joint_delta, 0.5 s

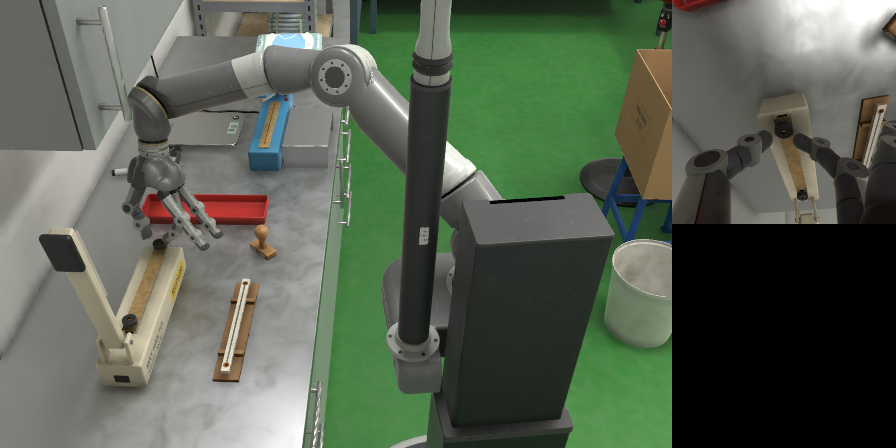R joints -45 50 31 66 -32 82 159, 322 631 1020, -24 10 -97, -40 -92 0, 26, tips 0 -27 174, 30 122 159, 0 22 176, -30 122 159. Torso joints 775. Base. Camera -863 333 1980, 77 -5 -63, -8 -100 -2

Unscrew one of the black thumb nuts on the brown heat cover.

R502502494524518458539480t500512498i500498501m500483496r500498501 B500500500
